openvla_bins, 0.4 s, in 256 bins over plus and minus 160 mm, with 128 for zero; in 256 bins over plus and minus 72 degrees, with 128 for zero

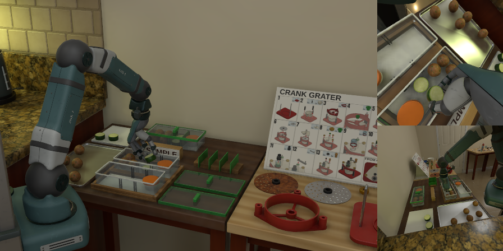R -140 105 1710, 56 82 9, -74 45 50, 21, tips 15 22 124, 15 72 125, 6 44 65. Base. Camera 797, -1 -93 -38

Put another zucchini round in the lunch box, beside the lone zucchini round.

128 138 134 128 128 128 16 128 128 128 128 128 128 128 128 128 128 128 128
